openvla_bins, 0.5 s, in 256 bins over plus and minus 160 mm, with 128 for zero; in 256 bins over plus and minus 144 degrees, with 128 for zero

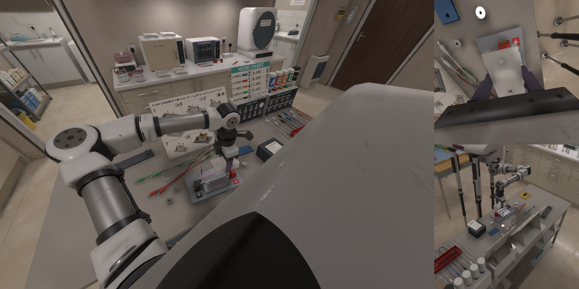R 33 74 599, 0 72 70, 38 64 -66, 59. Base. Camera 601, 0 -72 -69

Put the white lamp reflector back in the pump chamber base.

97 162 151 128 128 128 124 128 128 128
